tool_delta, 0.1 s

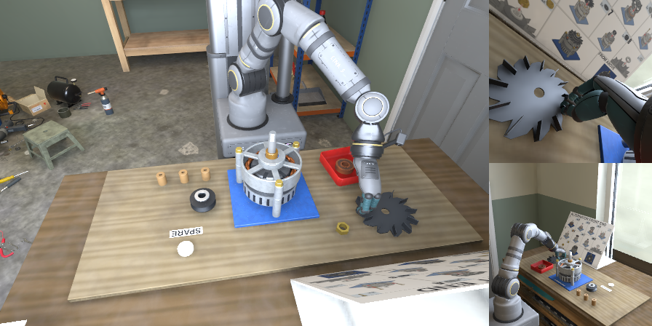R 259 501 407, 2 100 -2, -16 -2 -99, 0, tips 12 36 103, 19 43 105, 5 43 104. Base. Camera 527, -1 67 74, 100 1 0

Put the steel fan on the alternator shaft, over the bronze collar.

R499500499493518500501t509541465i494477486m497478484 B500500500
